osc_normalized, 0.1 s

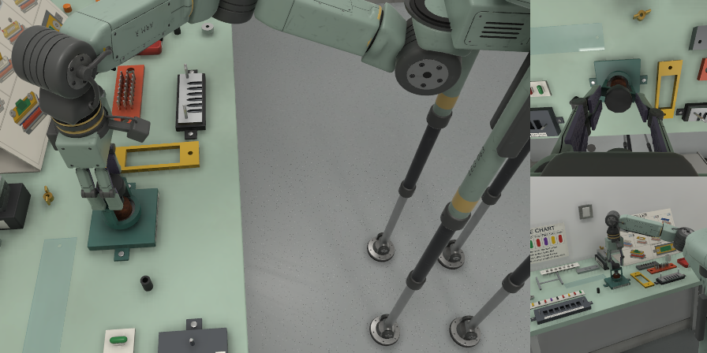R 737 286 116, 0 0 -100, 8 -100 0, 56. Base. Camera 469 709 759, 4 -58 -82, -100 -7 0

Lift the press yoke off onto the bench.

[0.004, 0.000, -0.002, -0.003, 0.000, -0.351, 0.07, 0.000, 0.000, 0.000]
